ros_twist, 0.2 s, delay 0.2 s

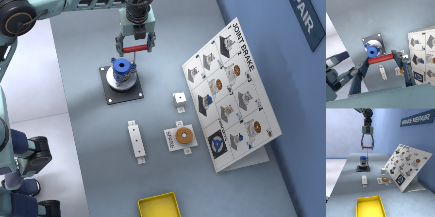R 528 173 1040, 1 0 -100, 100 -2 1, 78. Base. Camera 278 -641 2384, 19 39 -90, 96 -25 9

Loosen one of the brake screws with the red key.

twist: {linear: {x: 0.004, y: 0.002, z: 0.000}, angular: {x: -0.03, y: -0.01, z: 2.09}}
gripper: {position: 0.068}
cmd_vel: {linear: {x: 0.000, y: 0.000}, angular: {z: 0.00}}
